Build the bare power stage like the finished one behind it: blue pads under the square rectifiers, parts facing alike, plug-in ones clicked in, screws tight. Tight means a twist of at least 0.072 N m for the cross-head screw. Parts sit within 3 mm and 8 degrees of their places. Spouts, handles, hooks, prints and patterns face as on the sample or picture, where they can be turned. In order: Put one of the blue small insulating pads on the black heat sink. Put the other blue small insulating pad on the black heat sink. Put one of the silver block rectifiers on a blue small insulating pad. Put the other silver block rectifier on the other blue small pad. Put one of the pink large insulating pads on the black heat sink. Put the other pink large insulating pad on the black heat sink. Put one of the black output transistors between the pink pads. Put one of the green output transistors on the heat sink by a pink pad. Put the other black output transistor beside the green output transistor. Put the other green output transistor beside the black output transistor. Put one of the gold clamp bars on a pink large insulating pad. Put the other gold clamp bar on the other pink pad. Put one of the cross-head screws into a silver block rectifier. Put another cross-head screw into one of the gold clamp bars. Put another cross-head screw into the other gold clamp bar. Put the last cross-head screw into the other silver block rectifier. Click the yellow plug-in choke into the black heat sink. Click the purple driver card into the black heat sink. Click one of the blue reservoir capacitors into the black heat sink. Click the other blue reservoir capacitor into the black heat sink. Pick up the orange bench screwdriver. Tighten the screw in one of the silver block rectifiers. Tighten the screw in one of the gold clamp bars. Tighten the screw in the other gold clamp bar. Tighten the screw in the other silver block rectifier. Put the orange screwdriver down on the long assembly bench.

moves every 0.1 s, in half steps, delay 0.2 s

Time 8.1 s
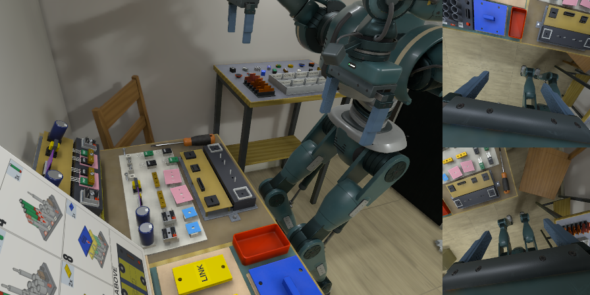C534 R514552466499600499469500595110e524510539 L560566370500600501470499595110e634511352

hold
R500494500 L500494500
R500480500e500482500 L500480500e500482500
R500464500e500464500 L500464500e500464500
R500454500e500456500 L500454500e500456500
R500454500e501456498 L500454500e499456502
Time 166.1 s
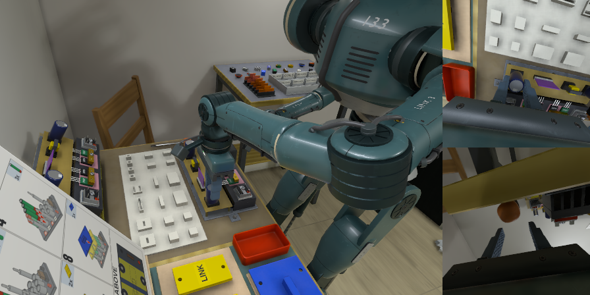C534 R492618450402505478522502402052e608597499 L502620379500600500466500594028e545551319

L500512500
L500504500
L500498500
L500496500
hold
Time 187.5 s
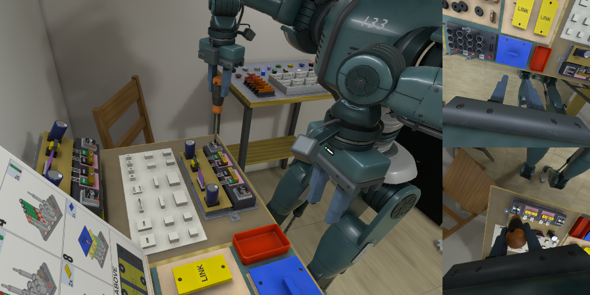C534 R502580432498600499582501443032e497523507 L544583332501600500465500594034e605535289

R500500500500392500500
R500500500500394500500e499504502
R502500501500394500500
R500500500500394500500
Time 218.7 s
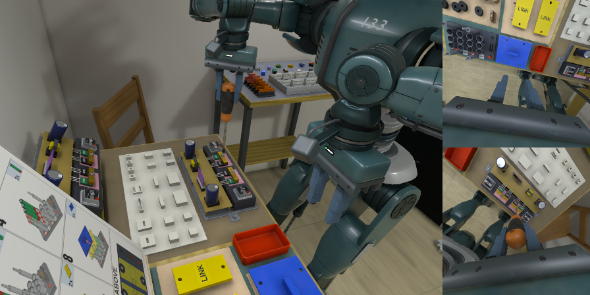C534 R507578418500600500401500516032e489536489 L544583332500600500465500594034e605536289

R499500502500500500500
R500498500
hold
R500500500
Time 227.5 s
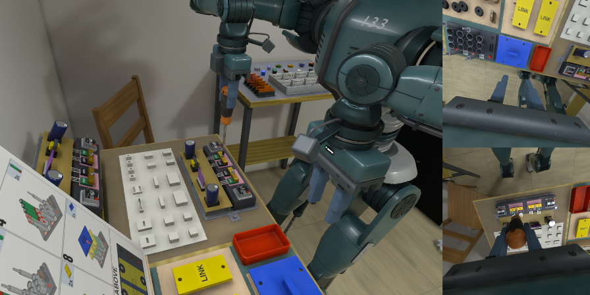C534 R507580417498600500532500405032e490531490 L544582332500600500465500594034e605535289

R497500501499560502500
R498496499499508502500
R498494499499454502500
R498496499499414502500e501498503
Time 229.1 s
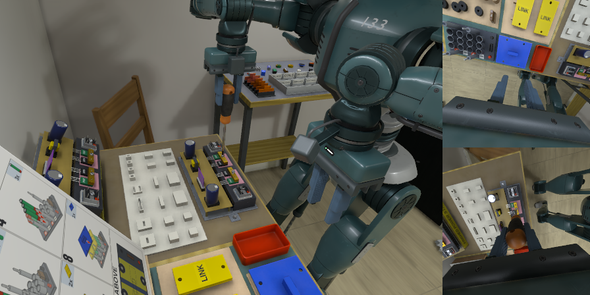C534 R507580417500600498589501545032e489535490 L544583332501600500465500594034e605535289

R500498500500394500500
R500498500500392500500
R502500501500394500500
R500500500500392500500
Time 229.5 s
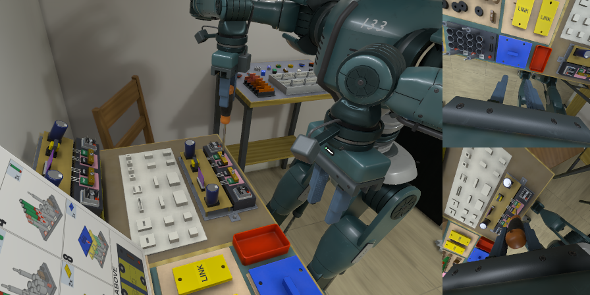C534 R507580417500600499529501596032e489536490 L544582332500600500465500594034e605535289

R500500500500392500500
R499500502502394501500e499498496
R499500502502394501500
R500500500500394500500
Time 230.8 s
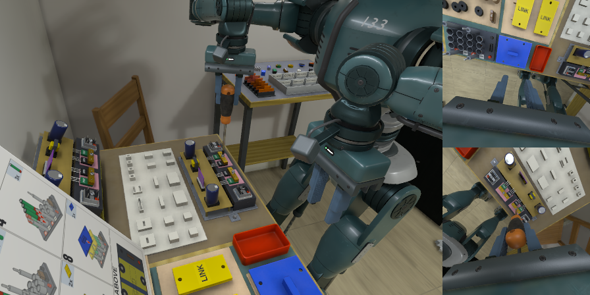C534 R507580418500600501400500506032e489539488 L544582332500600500465500594034e605535289

R500508500500546500500
R500506500500586500500
R500506500500606500500e500494506
R500506500500608500500
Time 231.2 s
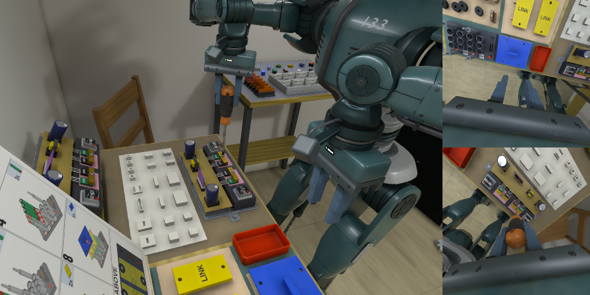C534 R507580417500600501404499530032e489540488 L544582332500600500465500594034e605535289

R500506500500610500500
R500504500500610500500
R500504500498610499500
R500504500498610499500
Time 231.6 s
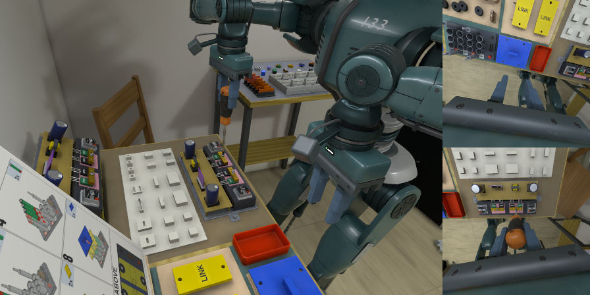C534 R507580417500600501456500590032e489538488 L544583332500600500465500594034e605535289

R501504498500610500500
R501506498500610500500e501492504
R501504498498610499500
R500504500497610501500
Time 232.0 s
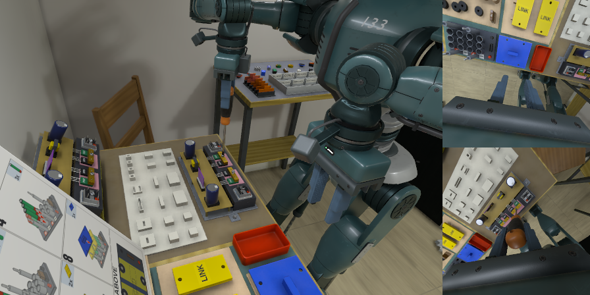C534 R507580417500600500535500594032e489538489 L544582332500600500465500594034e605535289

R500504500497610501500
R498504499498610499500
R499504497498610499500
R499504497497610501500
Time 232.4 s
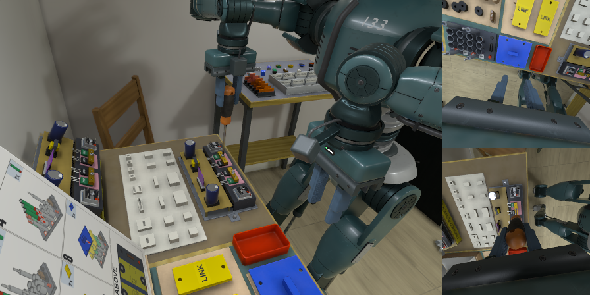C534 R507580417499600499592501538032e489536490 L544582332500600500465500594034e605535289

R499504497497608501500e501490504
R498504499497608501500
R498504499497610501500
R498504499499608502500
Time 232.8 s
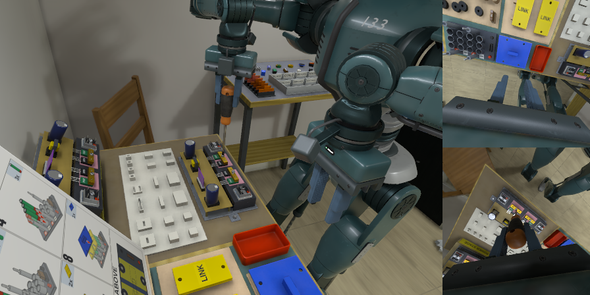C534 R507580417499600499591501458032e489535490 L544582332500600500465500594034e605535289

R498504499499608502500
R498504499499610502500
R498504499499610502500e500490500
R498504499499600502500
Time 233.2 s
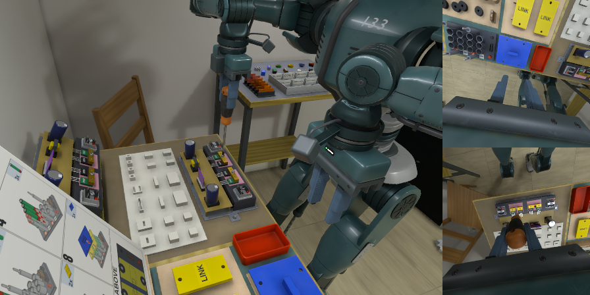C534 R507580417498600500531500405032e489533490 L544582332500600500465500594034e605535289

R498500499499558502500
R498496499500506500500
R498494499500452500500
R498496499499412502500
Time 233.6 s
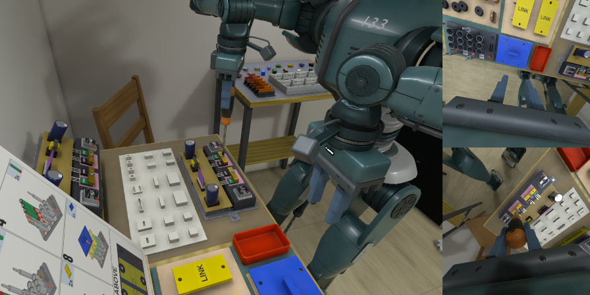C534 R507580417498600500478500403032e489532489 L544583332500600500465500594034e605535289

R500500500499396502500
R500500500500396500500
R500500500500394500500e500504506
R500500500500394500500
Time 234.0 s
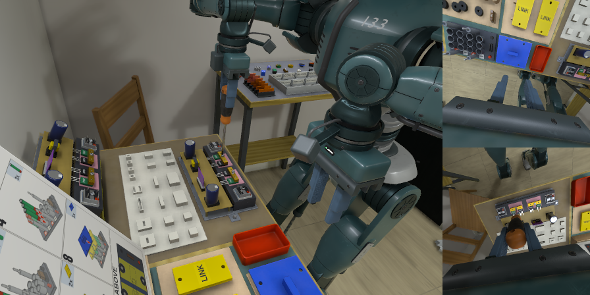C534 R507580417498600500541501409032e489533489 L544582332500600500465500594034e605535289

R501500498500392500500
R501500498500394500500
R501500498498392499500
R500500500498392499500e501504503
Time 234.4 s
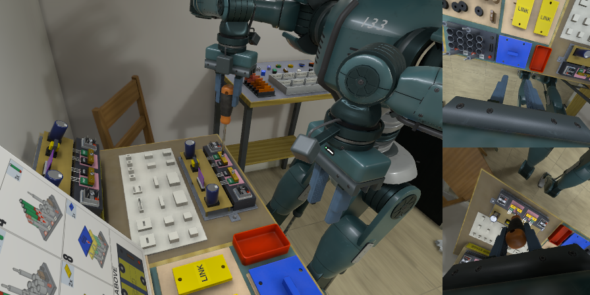C534 R507580417498600499594501466032e489534490 L544582332500600500465500594034e605535289

R499500502500394500500
R500500500500394500500
R500500500500396500500
R500500500500394500500
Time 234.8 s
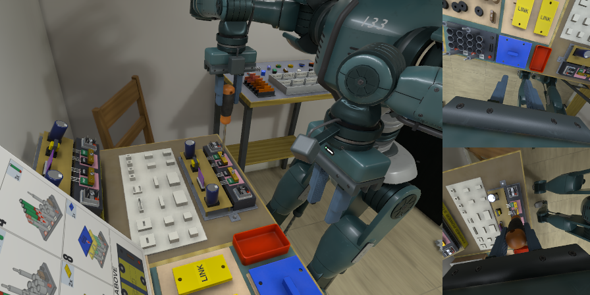C534 R507580417500600498589501545032e489536490 L544582332500600500465500594034e605535289

R500500500500394500500
R502500501500394500500e497502495
R502500501500392500500
R500500500500392500500
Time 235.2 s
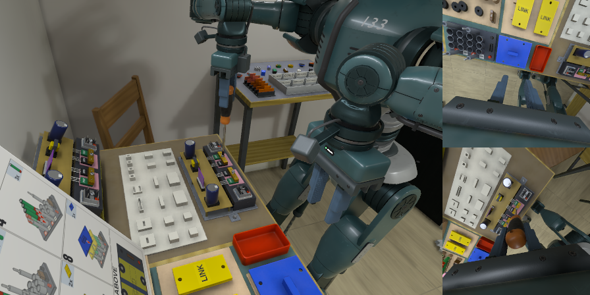C534 R507580417500600499529501596032e489538490 L544582332501600500465500594034e605535289

R500500500500394500500
R500500500500394500500
R499498502500394500500e499496497
R499498502500394500500
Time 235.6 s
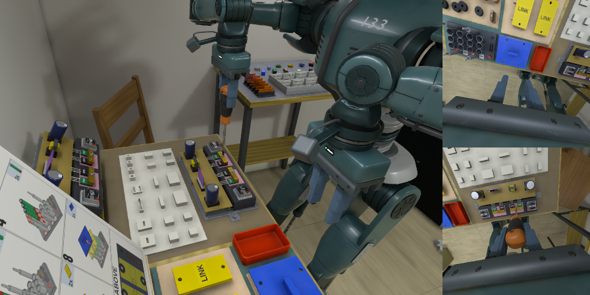C534 R507580417500600500451500587032e489539489 L544582332500600500465500594034e605535289

R500500500500394500500
R500502500500400500500
R500506500500440500500
R500508500500486500500
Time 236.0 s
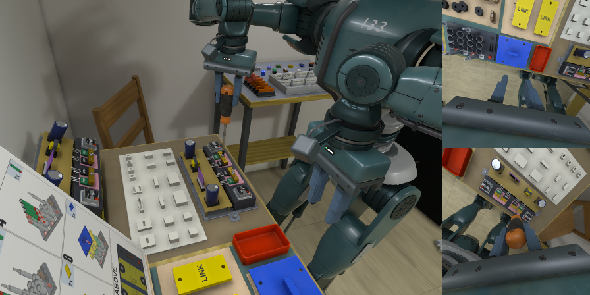C534 R507580418500600501403500524032e489540488 L544582332500600500465500594034e605536289

R500506500500542500500
R500504500500586500500
R500506500500606500500
R500506500500610500500
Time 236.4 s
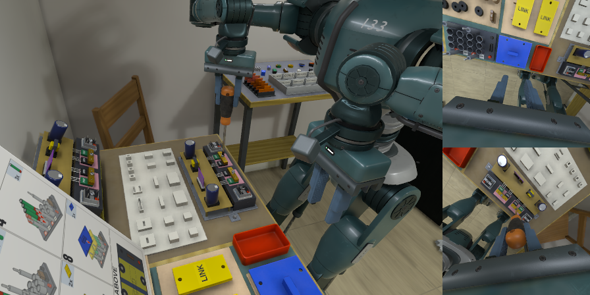C534 R507581418500600501404500529032e489540488 L544582332500600500465500594034e605536289

R500506500500612500500e501494503
R500504500500612500500
R500506500500610500500
R500506500500608500500
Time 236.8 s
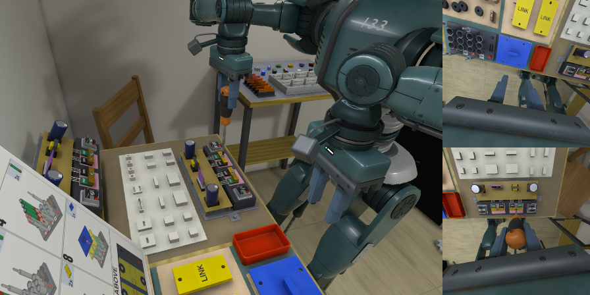C534 R507581417500600500456500590032e489540488 L544582332500600500465500594034e605535289

R501506498498610499500
R501506498498610499500
R501504498498610499500e500492506
R499504497498610499500
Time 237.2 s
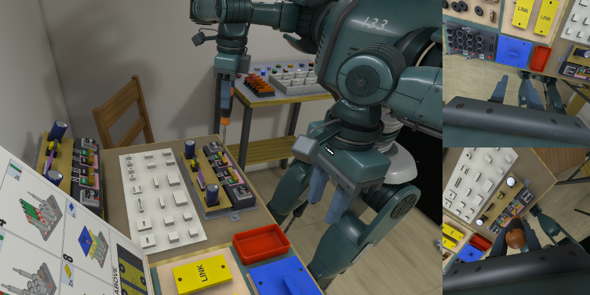C534 R507581417500600500535500594032e489539489 L544583332500600500465500594034e605535289

R499504497498610499500
R499506497497612501500
R501504498497612501500
R498504499497612501500
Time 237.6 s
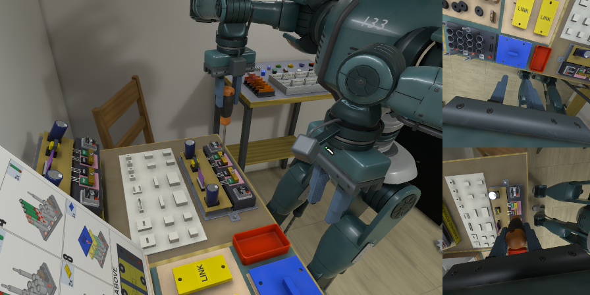C534 R507581417500600499592500539032e489537489 L544582332500600500465500594034e605535289

R498504499497610501500
R498504499497610501500e501492503
R499504497497610501500
R498504499499610502500
